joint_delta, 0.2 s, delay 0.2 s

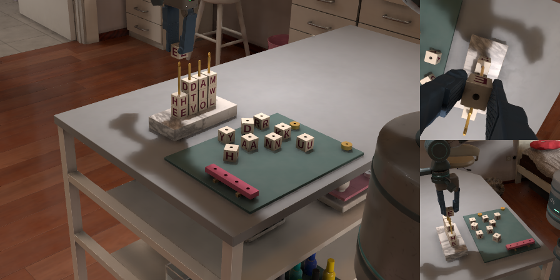R joints -8 58 58 0 64 91, 735 94 215, 1 0 -100, 99 14 1, 29. Torso joints 220. Base. Camera -387 827 679, 70 -53 -47, -59 -81 2

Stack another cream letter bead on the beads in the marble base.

R499522505500474500496 B500500500
